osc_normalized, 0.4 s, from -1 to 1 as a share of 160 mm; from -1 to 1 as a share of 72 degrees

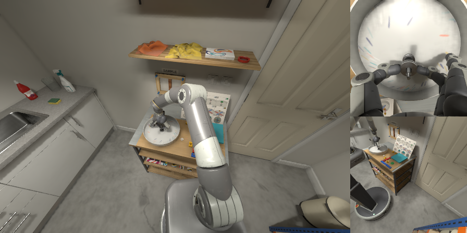R 661 214 919, 1 -2 -100, 57 82 -1, 36, tips 0 -30 158, 30 100 174, 0 29 160, -30 99 175. Base. Camera 19 150 1759, 67 -6 -74, -9 -100 0

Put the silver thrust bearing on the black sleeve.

[0.000, 0.004, -0.088, 0.000, 0.000, 0.000, 0.73, 0.000, 0.000, 0.000, 0.000, 0.000, 0.000, 0.000, 0.000, 0.000, 0.000, 0.000, 0.000, 0.000, 0.000, 0.000]
